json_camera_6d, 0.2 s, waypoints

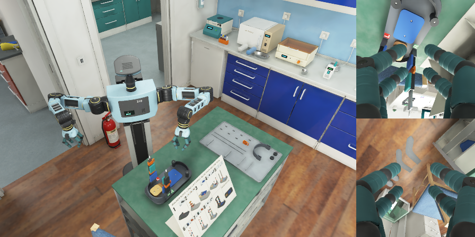R -639 155 1445, 1 74 67, 100 -1 0, 37, tips 19 -27 132, 19 27 131, -19 27 131, -19 -27 131. L 15 165 1379, -10 89 45, 95 22 -23, 22, tips 19 19 132, 19 -19 131, -19 -19 131, -19 19 131. Base. Camera 1314, -1 -74 -67
{"right": {"position": [-0.639, 0.155, 1.445], "rotation": [-0.011, -0.670, 0.742, 1.000, -0.014, 0.002], "gripper": 0.037, "thumb": [0.019, -0.027, 0.132], "index": [0.019, 0.027, 0.131], "middle": [-0.019, 0.027, 0.131], "ring": [-0.019, -0.027, 0.131]}, "left": {"position": [0.015, 0.165, 1.379], "rotation": [0.307, -0.399, 0.864, 0.947, 0.223, -0.233], "gripper": 0.022, "thumb": [0.019, 0.019, 0.132], "index": [0.019, -0.019, 0.131], "middle": [-0.019, -0.019, 0.131], "ring": [-0.019, 0.019, 0.131]}, "base": [0.000, 0.000, 0.000]}

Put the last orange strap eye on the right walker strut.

{"right": {"position": [-0.639, 0.155, 1.445], "rotation": [-0.011, -0.668, 0.744, 1.000, -0.013, 0.003], "gripper": 0.038, "thumb": [0.019, -0.027, 0.132], "index": [0.019, 0.028, 0.131], "middle": [-0.019, 0.027, 0.131], "ring": [-0.019, -0.027, 0.131]}, "left": {"position": [0.115, 0.156, 1.446], "rotation": [0.080, -0.466, 0.881, 0.996, 0.062, -0.058], "gripper": 0.022, "thumb": [0.019, 0.019, 0.132], "index": [0.019, -0.020, 0.131], "middle": [-0.019, -0.019, 0.131], "ring": [-0.019, 0.019, 0.131]}, "base": [0.000, 0.000, 0.000]}
